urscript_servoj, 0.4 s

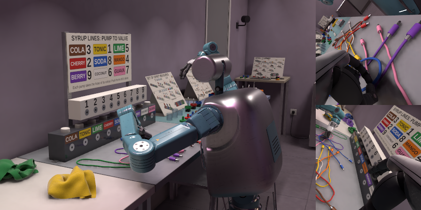R joints 104 71 -25 93 118 -108 -12, 424 -370 296, 9 17 -98, 58 79 19, 96, tips 15 -12 123, 22 105 124, 4 106 125. L joints 67 63 -40 125 107 -81 -46, 417 203 18, 8 -3 -100, 17 99 -2, 0, tips 18 -37 107, 20 -52 110, 6 -44 64. Torso joints 151. Base. Camera -351 1563 520, 45 -88 -18, -89 -46 0
servoj([1.8225, 1.2350, -0.4403, 1.6234, 2.0660, -1.8807, -0.2088]) # right
rq_move(0) # right
set_thumb([0.015, -0.012, 0.123]) # right
set_index([0.022, 0.105, 0.124]) # right
set_middle([0.004, 0.106, 0.125]) # right
servoj([1.1718, 1.0973, -0.6981, 2.1759, 1.8756, -1.4089, -0.8004]) # left
rq_move(255) # left
set_thumb([0.018, -0.037, 0.107]) # left
set_index([0.020, -0.052, 0.110]) # left
set_middle([0.006, -0.044, 0.064]) # left
set_torso([0.151])
set_base([0.000, 0.000, 0.0000])

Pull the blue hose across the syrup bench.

set_index([0.022, 0.106, 0.124]) # right
rq_move(6) # left
set_thumb([0.015, 0.010, 0.124]) # left
set_index([0.022, -0.103, 0.125]) # left
set_middle([0.005, -0.101, 0.127]) # left
set_base([0.000, 0.000, 0.0001])
